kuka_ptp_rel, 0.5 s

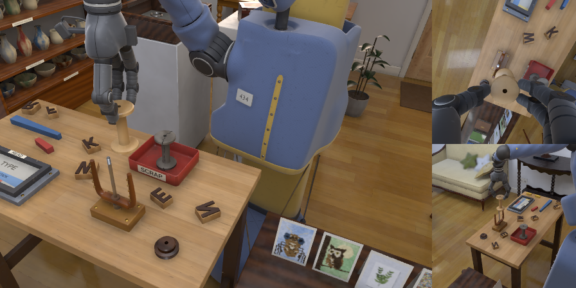R joints 154 19 -125 98 -74 57 -49, 666 -77 300, 0 0 -100, -88 -47 0, 48, tips 0 -36 176, 15 35 178, -15 35 178. Torso joints 407. Base. Camera 1063 384 646, -69 -41 -60, -54 84 4

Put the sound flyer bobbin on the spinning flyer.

PTP_REL {A1 -1.49, A2 -0.67, A3 -2.40, A4 -3.09, A5 -0.15, A6 -0.57, A7 -3.49}
GRIP(33.5)
